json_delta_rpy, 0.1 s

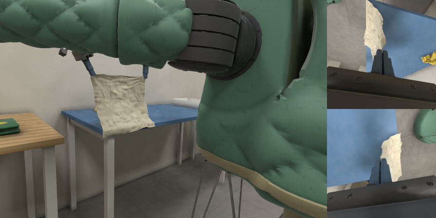R 765 -145 1073, -1 7 -100, -100 -1 1, 2. L 761 183 1072, 0 -48 -88, 100 1 -1, 2. Base. Camera -148 554 1040, 72 -68 -14, -68 -73 4

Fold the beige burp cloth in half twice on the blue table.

{"right": {"position": {"x": -15.1, "y": 0.2, "z": 3.1}, "rotation": {"roll": 0.1, "pitch": -0.1, "yaw": 0.0}, "grip": 0.00}, "left": {"position": {"x": -15.3, "y": 0.8, "z": 3.7}, "rotation": {"roll": -0.5, "pitch": -0.1, "yaw": 0.0}, "grip": 0.00}}
